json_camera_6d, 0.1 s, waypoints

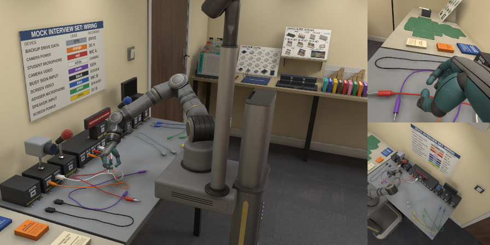R -283 189 1424, 36 93 -2, -67 24 -70, 4, tips 14 27 91, 15 51 92, 5 36 62. Base. Camera 806, 4 -93 -36
{"arm": {"position": [-0.283, 0.189, 1.424], "rotation": [0.648, -0.272, -0.711, -0.669, 0.243, -0.702], "gripper": 0.004, "thumb": [0.014, 0.027, 0.091], "index": [0.015, 0.051, 0.092], "middle": [0.005, 0.036, 0.062]}, "base": [0.000, 0.000, 0.000]}

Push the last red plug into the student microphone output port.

{"arm": {"position": [-0.263, 0.219, 1.404], "rotation": [0.805, -0.359, -0.472, -0.368, 0.321, -0.872], "gripper": 0.003, "thumb": [0.014, 0.027, 0.091], "index": [0.015, 0.051, 0.092], "middle": [0.005, 0.036, 0.062]}, "base": [0.000, 0.000, 0.000]}
